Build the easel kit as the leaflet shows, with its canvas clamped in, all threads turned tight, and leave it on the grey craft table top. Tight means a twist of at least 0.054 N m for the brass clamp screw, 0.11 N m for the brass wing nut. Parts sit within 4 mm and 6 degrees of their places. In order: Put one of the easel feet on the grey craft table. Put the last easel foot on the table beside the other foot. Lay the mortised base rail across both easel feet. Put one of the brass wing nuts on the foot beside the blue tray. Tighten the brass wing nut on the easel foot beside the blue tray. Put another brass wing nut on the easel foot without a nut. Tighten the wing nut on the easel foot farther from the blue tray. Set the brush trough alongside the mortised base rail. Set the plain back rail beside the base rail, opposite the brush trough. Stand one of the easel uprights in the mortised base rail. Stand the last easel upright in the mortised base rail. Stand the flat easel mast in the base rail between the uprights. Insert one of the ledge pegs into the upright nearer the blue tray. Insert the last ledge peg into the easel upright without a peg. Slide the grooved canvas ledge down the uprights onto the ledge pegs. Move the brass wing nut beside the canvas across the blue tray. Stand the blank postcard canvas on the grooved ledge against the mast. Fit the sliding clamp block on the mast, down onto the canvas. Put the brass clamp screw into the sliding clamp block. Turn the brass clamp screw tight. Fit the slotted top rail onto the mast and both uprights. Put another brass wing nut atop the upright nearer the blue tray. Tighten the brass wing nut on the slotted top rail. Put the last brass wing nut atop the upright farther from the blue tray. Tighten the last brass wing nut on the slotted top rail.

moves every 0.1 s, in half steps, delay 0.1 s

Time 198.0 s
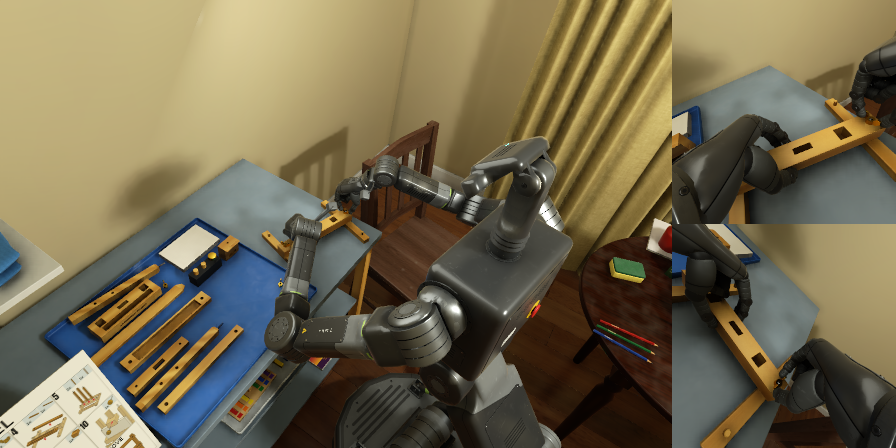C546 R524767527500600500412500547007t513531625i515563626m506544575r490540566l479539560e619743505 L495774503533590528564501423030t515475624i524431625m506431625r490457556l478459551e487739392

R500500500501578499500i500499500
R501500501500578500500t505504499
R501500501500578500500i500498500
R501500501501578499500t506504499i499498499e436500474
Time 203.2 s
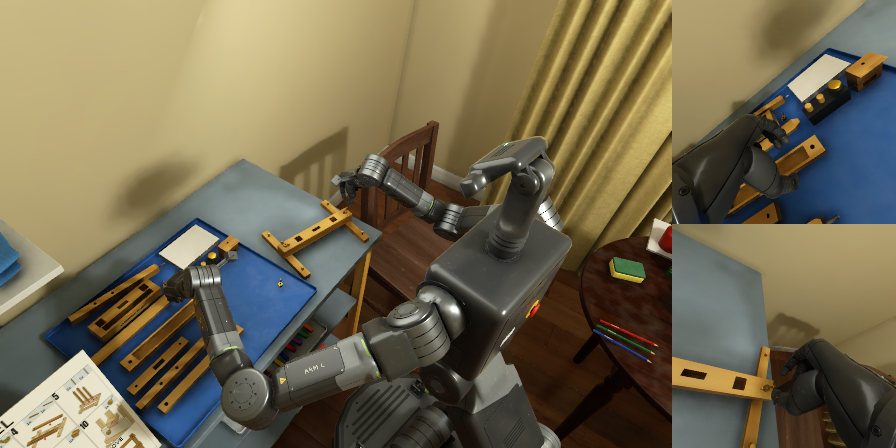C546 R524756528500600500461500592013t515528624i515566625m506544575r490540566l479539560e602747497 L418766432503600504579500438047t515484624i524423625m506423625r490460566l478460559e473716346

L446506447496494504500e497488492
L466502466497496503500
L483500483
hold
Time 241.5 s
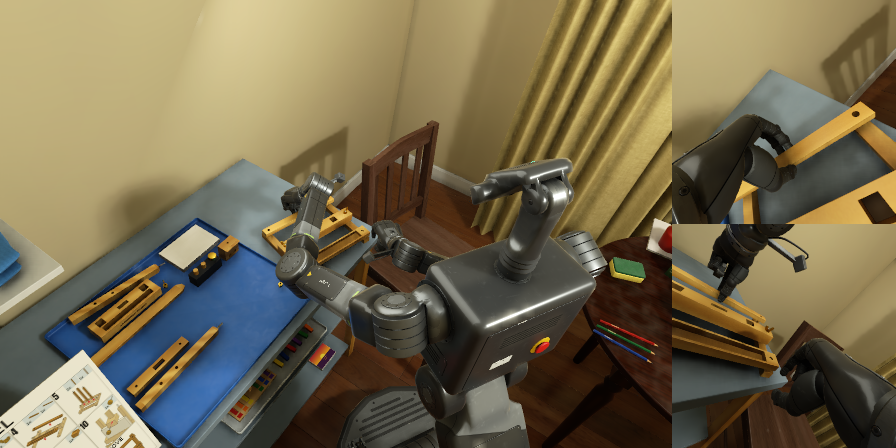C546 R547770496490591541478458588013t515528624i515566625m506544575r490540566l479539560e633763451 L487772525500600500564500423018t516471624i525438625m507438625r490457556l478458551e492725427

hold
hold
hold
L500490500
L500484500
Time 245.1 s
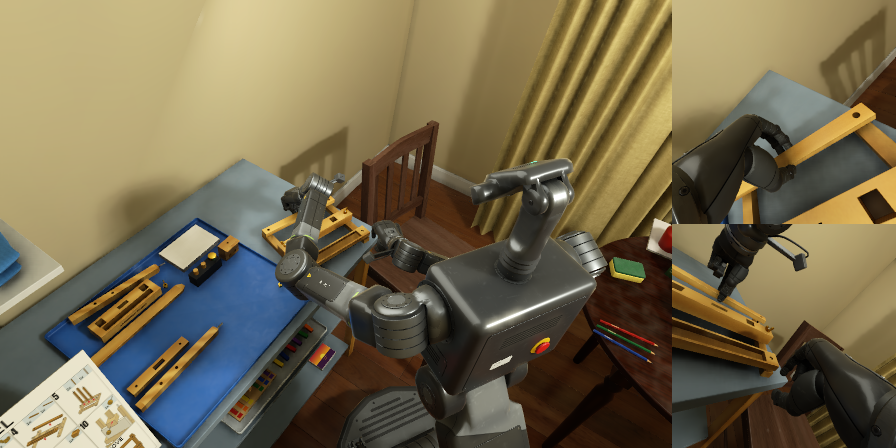C546 R547771496490591541478458588013t515528624i515566625m506544575r490540566l479539560e633763451 L487772525501600500563500423018t515471624i524438625m507438625r490457556l478458551e491726427

hold
hold
hold
L502498501499496502500
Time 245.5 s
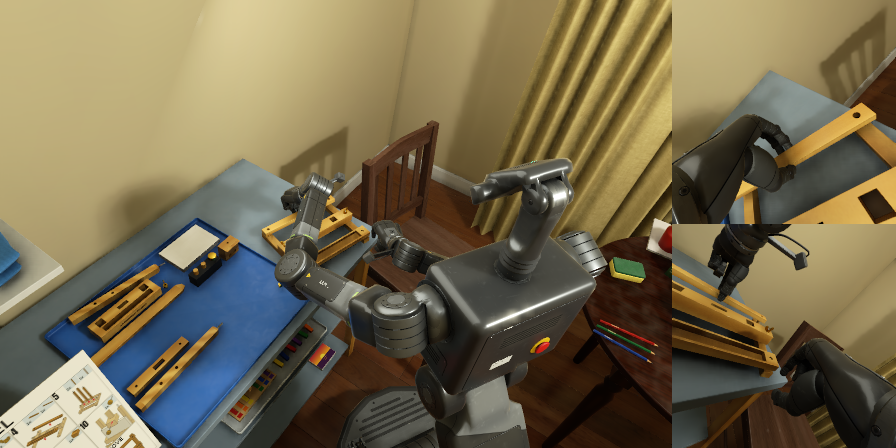C546 R547770496490591541478458588013t515528624i515566625m506544575r490540566l479539560e633763451 L487771525501600500563500423018t515471624i524438625m507438625r490457556l478458551e491725427

L504498502499494502500
hold
hold
hold
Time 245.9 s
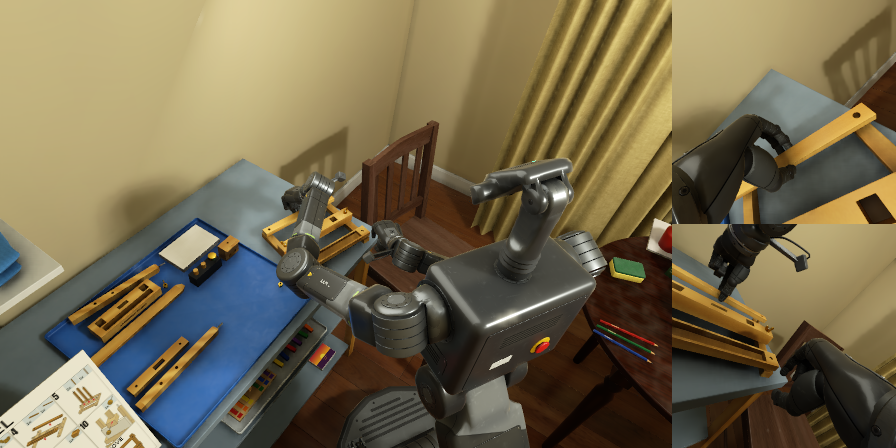C546 R547770496490591541478458588013t515528624i515566625m506544575r490540566l479539560e633763451 L487771525500600500565500424018t515471624i524438625m507438625r490457556l478458551e492725427

L502500496
L502502496
L501504498
L503502499
L503502499
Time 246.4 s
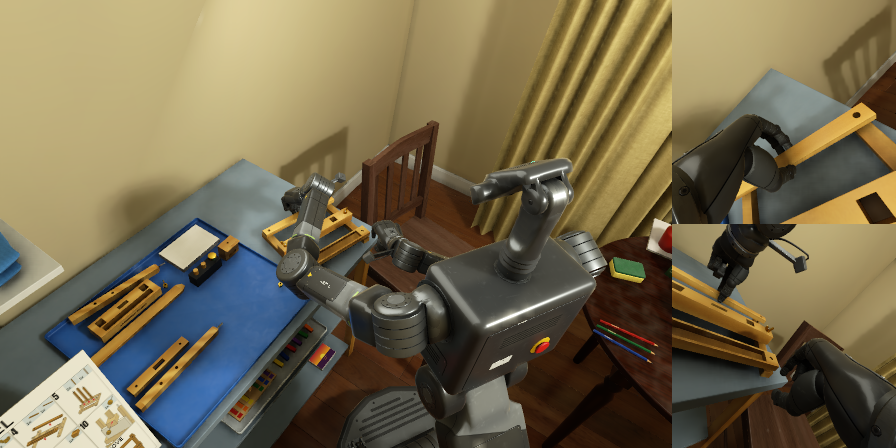C546 R547770496490591541478458588013t515528624i515566625m506544575r490540566l479539560e633763451 L487772525500600500565500424018t515471624i524438625m507438625r490457556l478458551e492726427

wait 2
Lt504470488i498513495
hold
L503496499497500501500
hold
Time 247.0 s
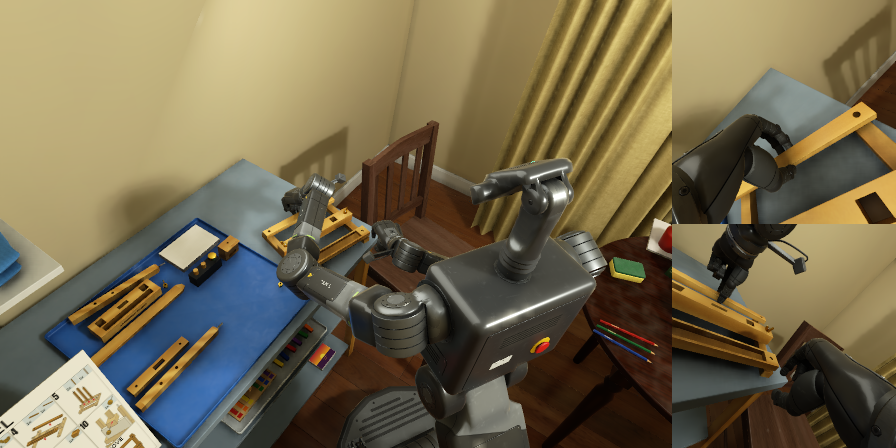C546 R547770496490591541478458588013t515528624i515566625m506544575r490540566l479539560e633763451 L487773525500600500565500424018t515471624i525438625m507438625r490457556l478458551e492726427

L504496502498500504500
L504496502498500504500
L504496502498498504500
hold
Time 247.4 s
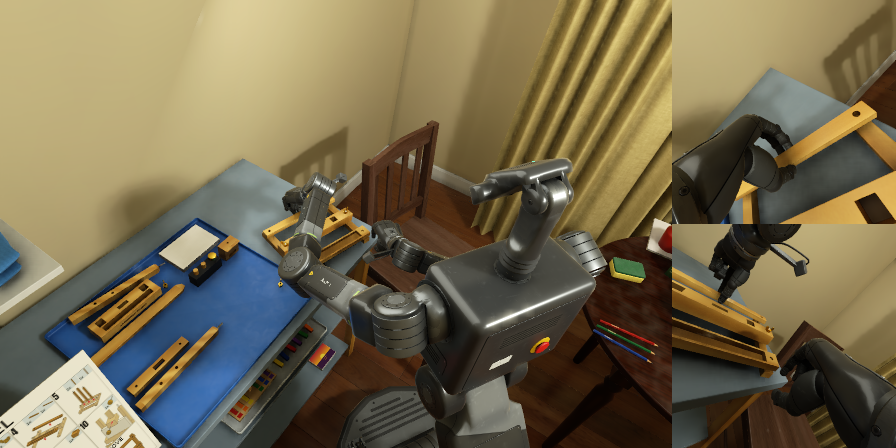C546 R547770496490591541478458588013t515528624i515566625m506544575r490540566l479539560e633763451 L487773525499600498565500424018t515471624i525438625m507438625r490457556l478458551e493725428

L501498498499500502500
hold
hold
L501498498
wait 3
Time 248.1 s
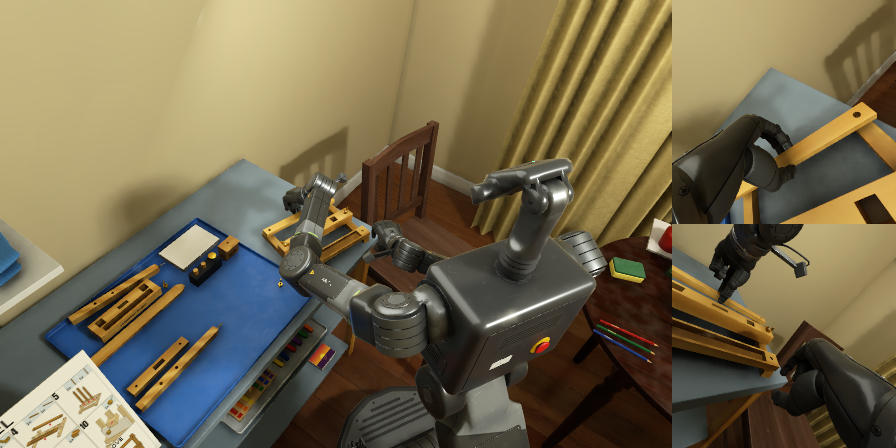C546 R547770496490591541478458588013t515528624i515566625m506544575r490540566l479539560e633763451 L487773525498600498566500424018t515471624i525438625m507438625r490457556l478458551e494725429

hold
L501498498
hold
L500498496
hold
hold
L501498498
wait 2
L501502498e497494501
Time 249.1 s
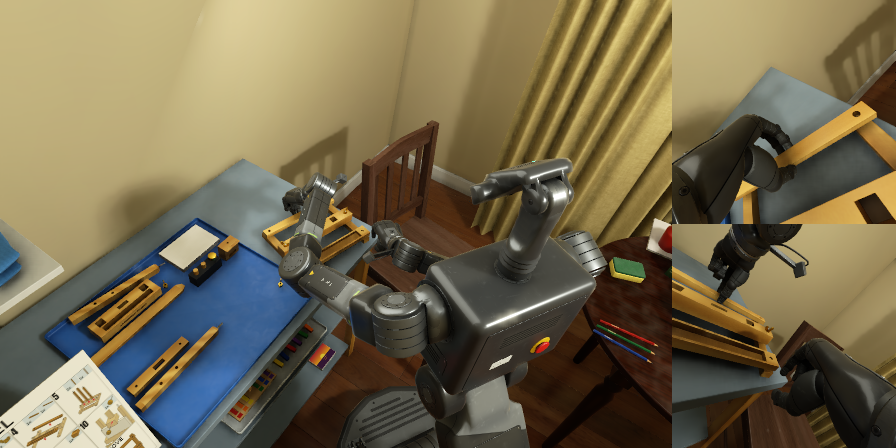C546 R547770496490591541478458588013t515528624i515566625m506544575r490540566l479539560e633763451 L487773525498600498566500425018t515471624i525438625m507438625r490457556l478458551e493725428

L501506498499500497500
L500510500
L501510498
L501506498
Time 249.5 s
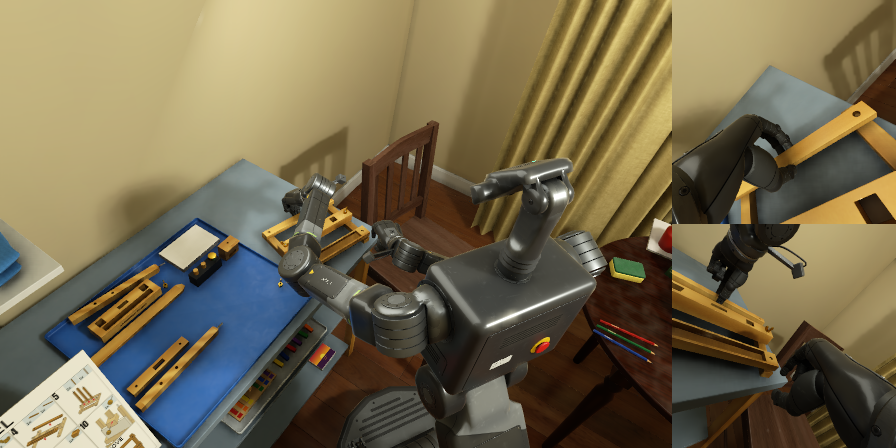C546 R547770496490591541478458588013t515528624i515566625m506544575r490540566l479539560e633762451 L487775525499600497566499425018t515471624i525438625m507438625r490457556l478458551e493725429

hold
hold
R527468512e519494522 Lt502484496i498507498m499508497
R553440524e535488533 Lt500499500i500501500m500501500
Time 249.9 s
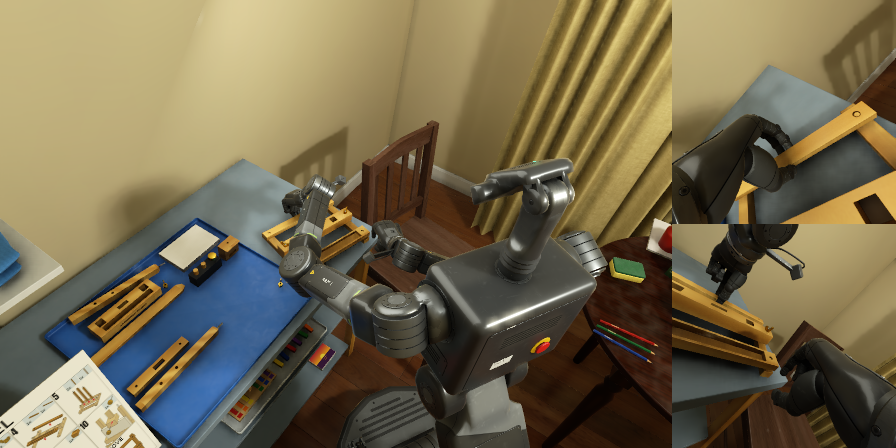C546 R547770496490591541478458588013t515528624i515566625m506544575r490540566l479539560e633762451 L487775525499600497566499424018t515471624i525438625m507438625r490457556l478458551e493725429

R569422531 L503496499t500501500i500499500m500499500
R565428527 L503486497t500501500i500498500m500498500
R543452517 L503458497t500501500i500498500m500498500
R519478506 L501426498t500502500i500497500m500498500
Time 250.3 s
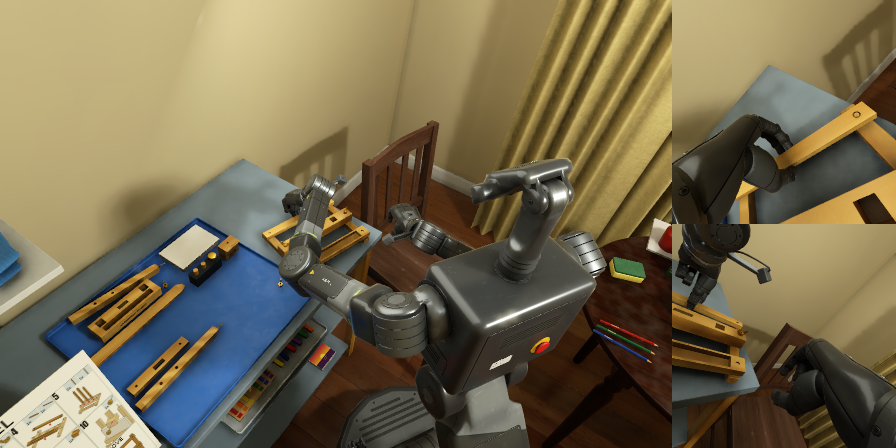C546 R560756502489591541478458588013t515528624i515566625m506544575r490540566l479539560e640760458 L487774525499600497566499425023t515474624i525436625m507435625r490457556l478458551e493725429

L500400500t500505500i500494500m500493500r500500503l500501503
L500392500t500504500i499494500m499494500r500501504
L503408499r500502507l501502506
L501438498l501501503
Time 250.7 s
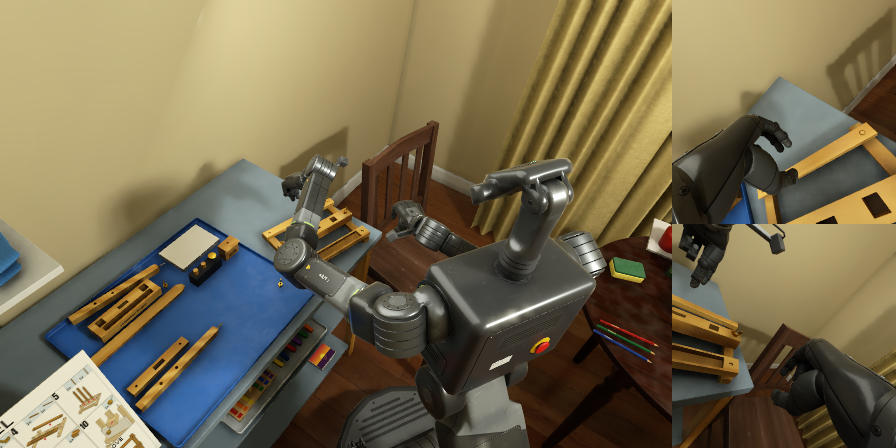C546 R561755503490591541478458588013t515528624i515566625m506544575r490540566l479539560e641759459 L487755525499600498566499425033t515478624i525430625m507429625r490458559l478459553e490719430

L501468498r500500504
Lr500500502l500500502
Lr500500502
hold
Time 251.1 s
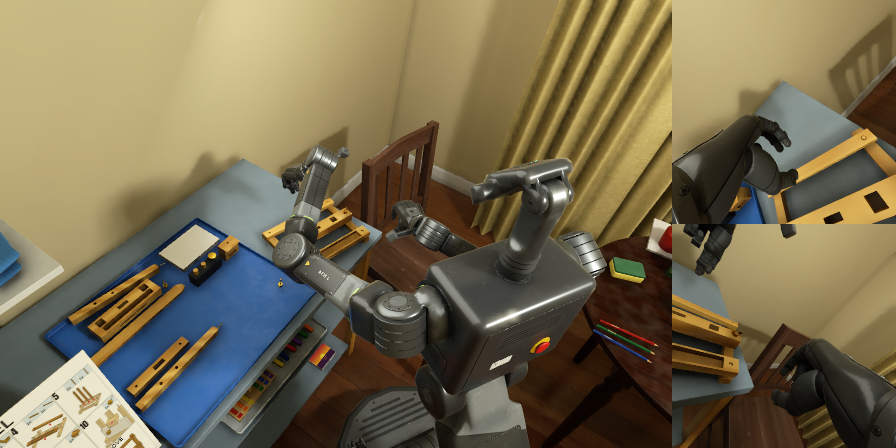C546 R561755503490591541478458588013t515528624i515566625m506544575r490540566l479539560e641759459 L487750525499600497566499425034t515478624i524429625m506429625r490459564l478461557e490716431

Lr500500502l501500502
B499503500
B495514500
B491528500
R493496490 B486541500
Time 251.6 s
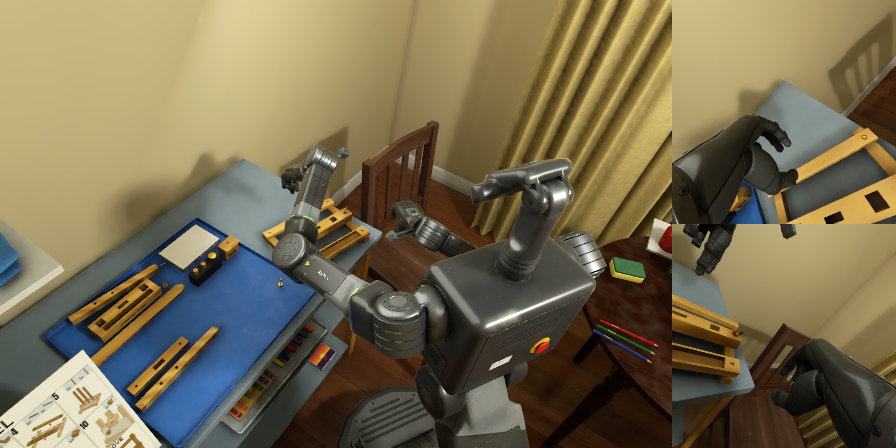C546 R560756502489591541478458588013t515528624i515566625m506544575r490540566l479539560e640759457 L486750524498600497566499425034t515478624i524429625m506429625r490459566l479461559e488716429

L488496488503500499500 B483550501
B481555501
L503496499 B482554501
B485547501
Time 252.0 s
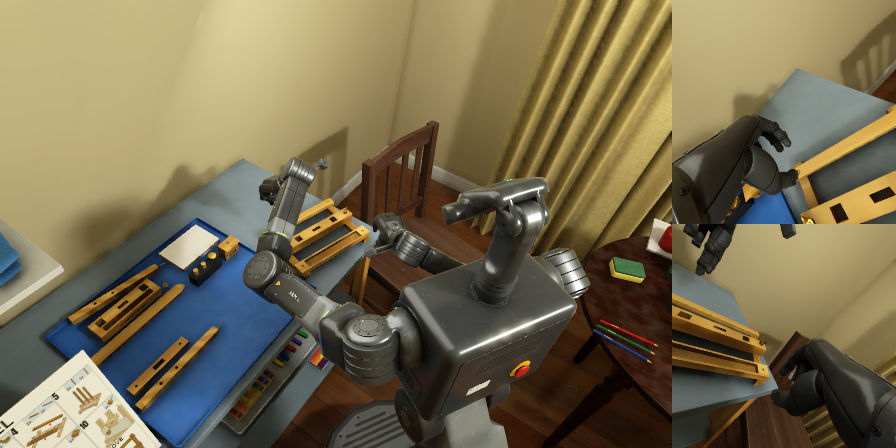C546 R543755486489591541477458588013t515528624i515566625m506544575r490540566l479539560e624759443 L469749508499600498566499425034t515478624i524429625m506429625r490459566l479461559e472716414

B488537500
B492524500
B496510500
hold
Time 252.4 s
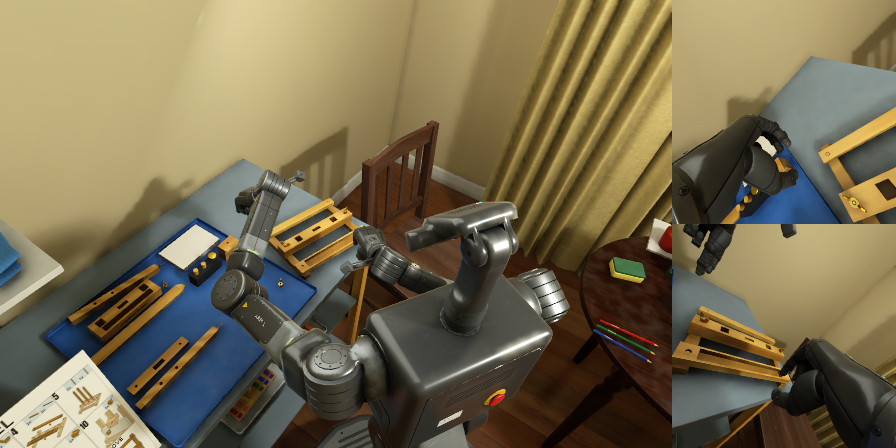C546 R530755474490591541477458588013t515528624i515566625m506544575r490540566l479539560e611759431 L456750496499600498566499424034t515478624i524429625m506429625r490459566l479461559e460716403

hold
hold
hold
hold
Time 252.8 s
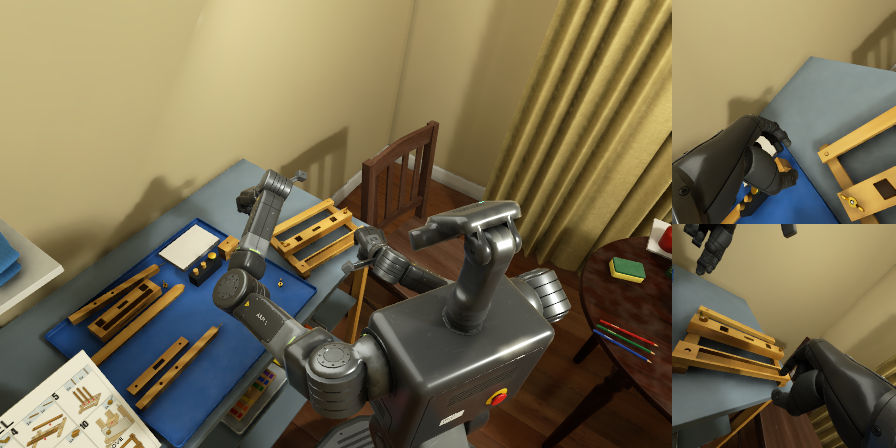C546 R531756475489591541478458588013t515528624i515566625m506544575r490540566l479539560e611759431 L457749497498600498566499424034t515478624i524429625m506429625r490459566l479461559e459716402

hold
hold
hold
R503500499 L503498499
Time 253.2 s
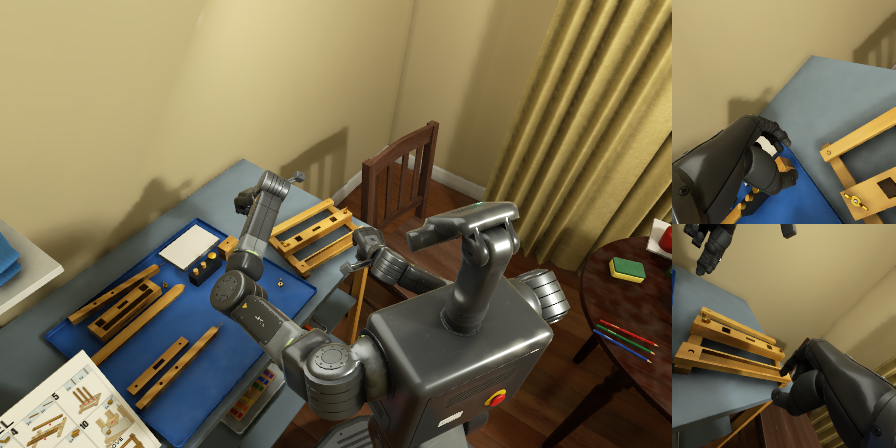C546 R530755474489591541477458588013t515528624i515566625m506544575r490540566l479539560e611759431 L456750496499600498566499425034t515478624i524429625m506429625r490459566l479461559e459716402

R501510498e485532465 L501510498e512528503
R499528497e470566431 L501528498e521564507
R499546497e459588411 L501550498e526588510
R500552500500500500500e456584412 L501554498e526592510
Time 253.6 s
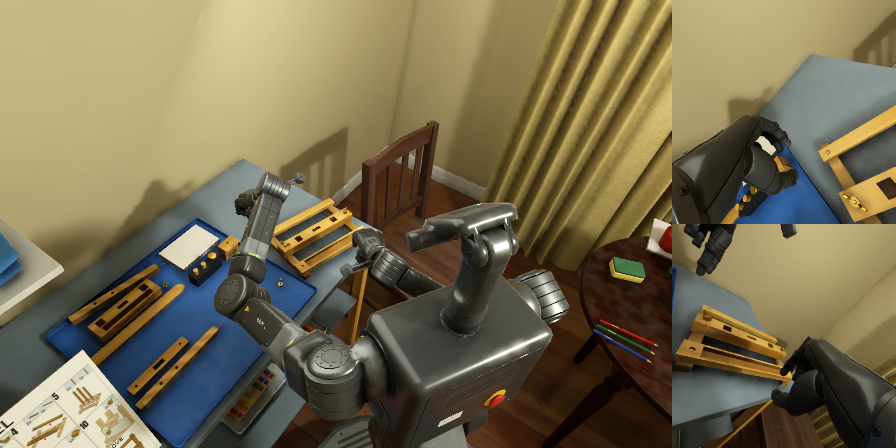C546 R530757474489591541477458588013t515528624i515566625m506544575r490540566l479539560e608765424 L456751497499600498566499425034t515478624i524429625m506429625r490459566l479461559e461722402

R502548501e457574417 L501548498e526586510
R503538499e452564421 L503536499e525578513
R503518497e446548430 L503516499e522560514
Re460522449 L501500498e519532511
